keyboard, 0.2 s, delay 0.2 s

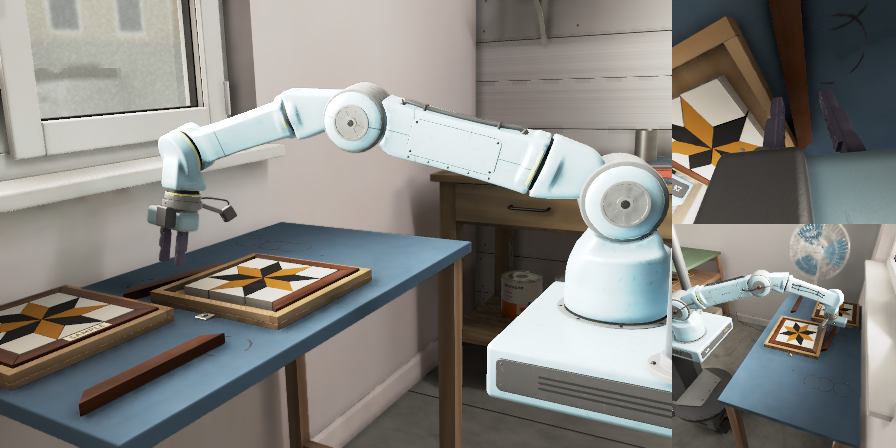R -297 312 1177, -15 98 -11, -74 -4 67, 36. Camera 1146, -1 22 98, 100 4 0

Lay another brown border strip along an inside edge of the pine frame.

> f1 w1
